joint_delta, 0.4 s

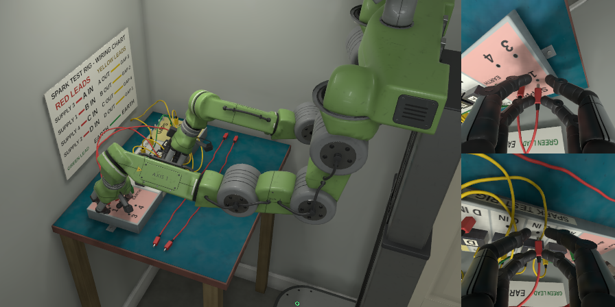R joints -20 -10 64 53 28 -94 -62, 597 -7 80, 44 17 -88, -35 94 0, 18, tips 18 -17 147, 18 17 147, -18 12 144, -18 -11 144. L joints 7 10 58 32 45 -97 -100, 675 204 79, 36 -23 -91, 53 85 0, 19, tips 18 17 146, 18 -17 146, -18 -11 145, -18 11 145. Torso joints 746. Base. Camera 20 1010 1092, 26 -72 -64, -93 -36 2

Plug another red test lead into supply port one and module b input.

R500499499501498502499501t500500500i500500500m500485493r500514493 L500500498500499503498501t500500500i500500500m500515493r500485493
